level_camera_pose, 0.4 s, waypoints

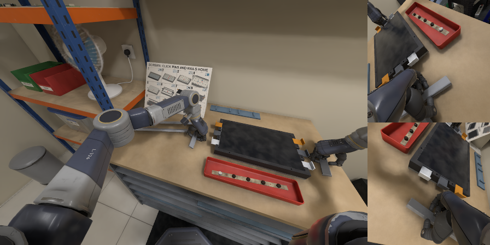R 627 511 279, 29 94 -17, -82 33 47, 12, tips 17 28 107, 18 66 108, 6 44 74, -10 40 66, -21 39 60. L 55 511 428, -32 94 11, -89 -34 31, 12, tips 17 -28 107, 18 -66 108, 6 -43 74, -10 -40 66, -21 -39 60. Base. Camera 516, 0 68 73, 100 0 0
R657628320529594483418533547012t500500500i500500500m500500500r500500500l500500500 L514628357468594511411466531012t500500500i500500500m500500500r500500500l500500500 B500500500

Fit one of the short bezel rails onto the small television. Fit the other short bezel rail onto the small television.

R657628320529594484418533546000t500505497i501493497m500500497r500500497l500500497 L513628357468594511411466531000t500494497i501508497m500500497r500500497l501500497
